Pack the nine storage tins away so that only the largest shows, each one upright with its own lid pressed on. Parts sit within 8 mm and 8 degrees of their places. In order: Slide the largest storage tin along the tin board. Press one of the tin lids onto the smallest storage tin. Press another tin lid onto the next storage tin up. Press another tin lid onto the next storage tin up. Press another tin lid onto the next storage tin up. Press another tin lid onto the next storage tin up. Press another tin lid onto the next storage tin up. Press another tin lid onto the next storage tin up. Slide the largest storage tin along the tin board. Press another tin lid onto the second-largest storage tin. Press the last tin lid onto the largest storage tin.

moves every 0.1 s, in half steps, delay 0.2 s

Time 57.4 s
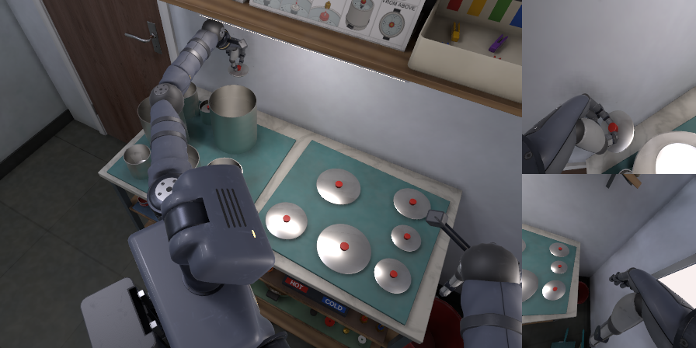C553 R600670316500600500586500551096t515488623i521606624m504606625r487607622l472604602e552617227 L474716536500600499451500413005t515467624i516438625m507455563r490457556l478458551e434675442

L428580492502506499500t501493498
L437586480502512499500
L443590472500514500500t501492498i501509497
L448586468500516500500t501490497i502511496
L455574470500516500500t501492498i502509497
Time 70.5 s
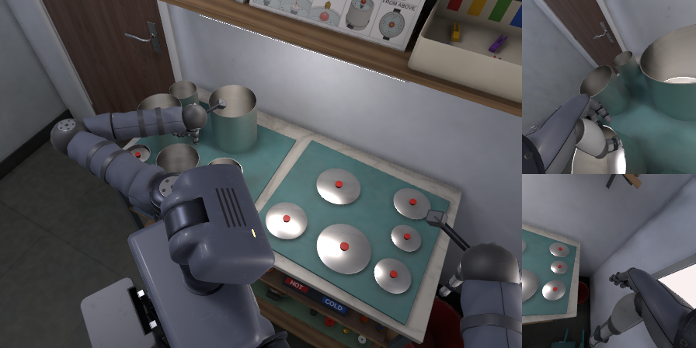C553 R600670316500600500586500551096t515488623i521606624m504606625r487607622l472604602e552616227 L448728455503600504557502418017t515476624i515431625m506456574r490460566l478461560e386672410

L607516480498534501500
L606516477499534498500
L604516471499536498500
L600518466500536500500
L599520462500536500500
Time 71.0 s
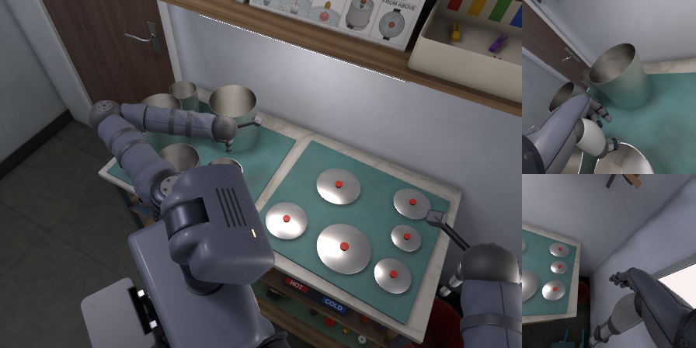C553 R600670316500600500586500551096t515488623i521606624m504606625r487607622l472604602e552616227 L475732451503600503530501405017t515476624i515431625m506456574r490460566l478461560e400675425

L600520460498536501500
L600520458500536500500
L598520458500536500500
L598520458500536500500e590514526
L598520458500536500500
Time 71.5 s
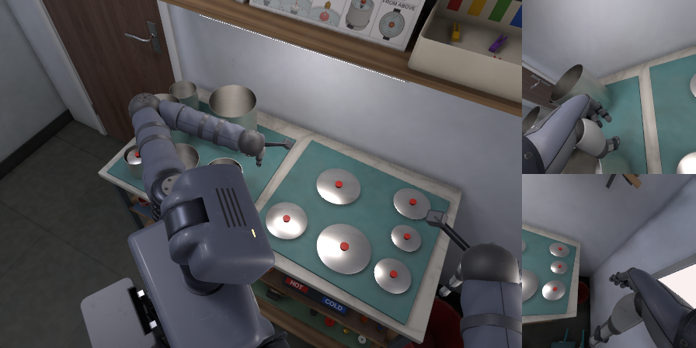C553 R600670316500600500586500551096t515488623i521606624m504606625r487607622l472604602e552616227 L505738439503600501493501400017t515476624i515431625m506456574r490460566l478461560e427682440

L598518458500536500500
L597520454500536500500
L597520456500536500500
L597520456500536500500
L599520456500536500500e582510495
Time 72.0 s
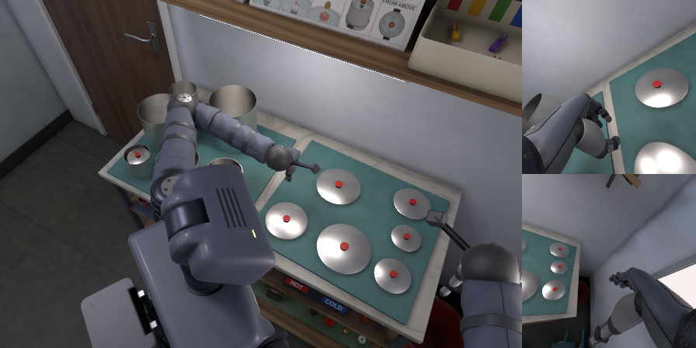C553 R600670316500600500586500551096t515488623i521606624m504606625r487607622l472604602e552617227 L531743427502600500460501408017t515476624i515431625m506456574r490460566l478461560e452686443

L599520456500536500500
L597520456500536500500
L597520456500536500500
L598520458502536499500
L598518458501534497500e575506472
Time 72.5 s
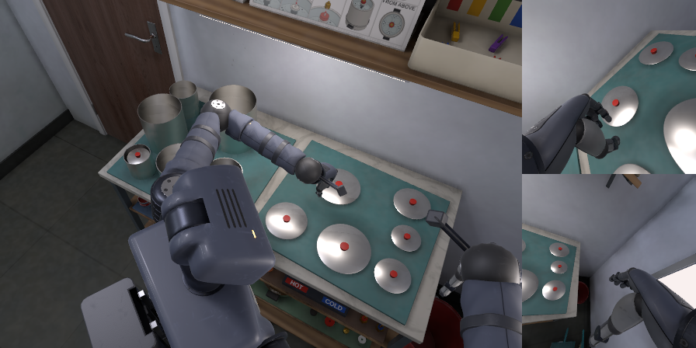C553 R600670316500600500586500551096t515488623i521606624m504606625r487607622l472604602e552617227 L558749416500600499432500427017t515476624i515431625m506456574r490460566l478461560e474690440

L597520456499534498500
L597520456500534500500
L597520456500534500500
L598518458499532498500
L598520458499530498500e573508445
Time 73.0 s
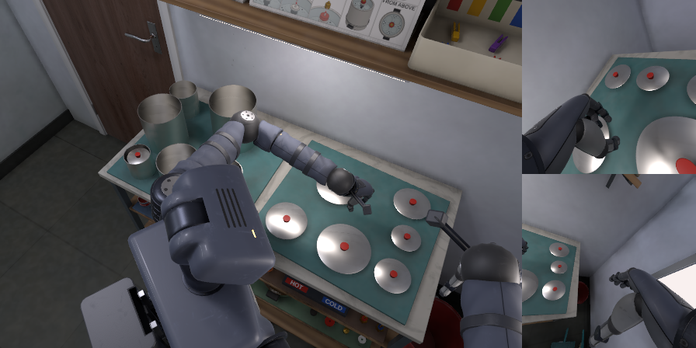C553 R600670316500600500586500551096t515488623i521606624m504606625r487607622l472604602e552617227 L585754404500600500412500453017t515476624i515431625m506456574r490460566l478461560e495693430

L598522458499528498500e574508436
L598524458501524497500e573512426
L594526459501520497500
L579528466500516500500
L559524475500512500500
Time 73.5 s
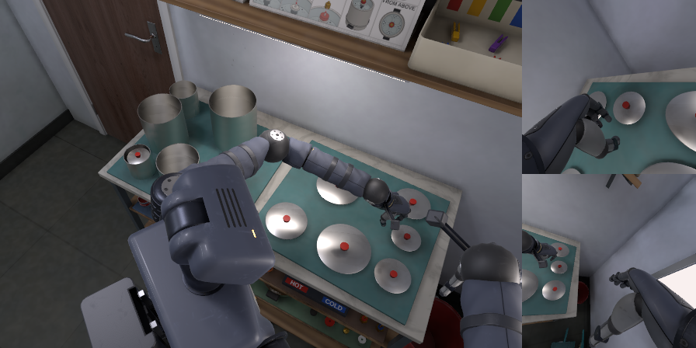C553 R600670316500600500586500551096t515488623i521606624m504606625r487607622l472604602e552617227 L611760392500600500403500477017t515476624i515431625m506456574r490460566l478461560e515696411

L532514488
L510506499
L501500504499500498500
L499500503
hold
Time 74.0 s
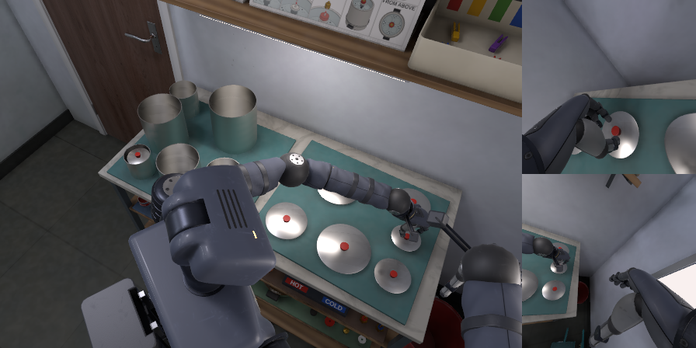C553 R600670316500600500586500551096t515488623i521606624m504606625r487607622l472604602e552617227 L622765387500600500401500484017t515476624i515431625m506456574r490460566l478461560e521698400

hold
hold
L501512504
L502522506t500497500i500504500
L501526504t500496500i500505500
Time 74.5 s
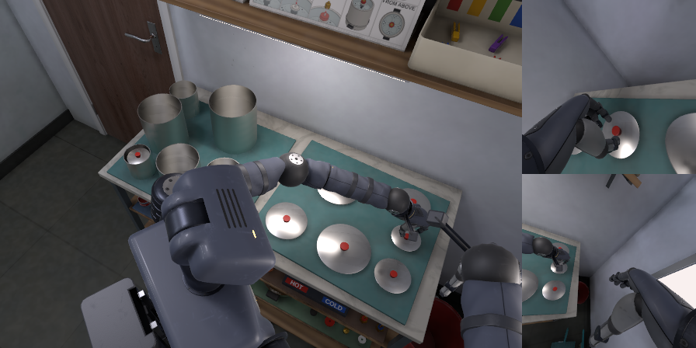C553 R600670316500600500586500551096t515488623i521606624m504606625r487607622l472604602e552617227 L622765388500600500401500485017t515476624i515431625m506456574r490460566l478461560e521699400

L501524502
L498516501t500496500i500505500
L500508500i500505500
Lt500497500i501505500
Lt500501500i500501500
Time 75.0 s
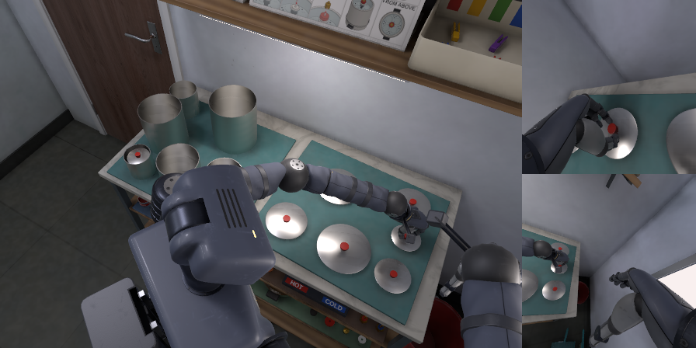C553 R600670316500600500586500551096t515488623i521606624m504606625r487607622l472604602e552617227 L623770388500600500401500485010t515471624i515436626m506456575r490460566l478461560e522702398

Lt500493498i501508497m500500499r500500499l501500499
Lt501486496i502515495m500500497r500500497l501500497
L498500501t502480494i503519493
L498492501m500500497r500500497
L497482503i503518493m500500497r500500497l501500497
L476472512500496500500m500500497
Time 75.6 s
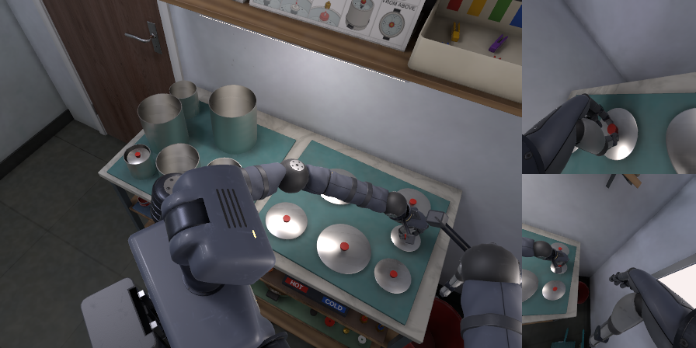C553 R600670316500600500586500551096t515488623i521606624m504606625r487607622l472604602e552617227 L622771388500600500401500485007t515470624i516440625m506456572r490460563l479461557e522702398

L451466524500492500500m500500497r500500497e461472575
L426464536500488500500t502481493m500500497r500499497l500500498
L410464541500484500500
L403466544500480500500m500500497r500499497l500499498
L402468542498478501500
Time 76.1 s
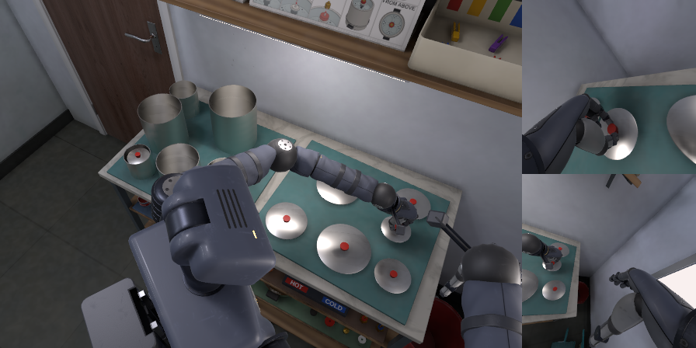C553 R600670316500600500586500551096t515488623i521606624m504606625r487607622l472604602e552617227 L608762395501600501403501476006t515469624i516440625m506456567r490460559l479461553e510696417

L402470542499476503500t502481494m500500497r500499498e427480561
L402470542499474503500m500500497l500499499e429480552
L403472544501472502500e425484547
L403474544500468500500e427486540
L403472544498466501500m500499499r499498499l500499499e426480536
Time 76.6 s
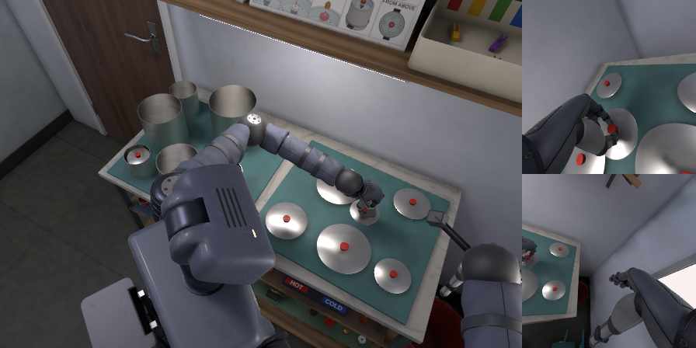C553 R600670316500600500586500551096t515488623i521606624m504606625r487607622l472604602e552617227 L582754407501600501411501454007t515469624i516440625m507456563r490459557l479459552e489691433

L403472544499466503500
L403472546501466502500
L403472546501466502500
L403472546499464503500
L401474546499464503500
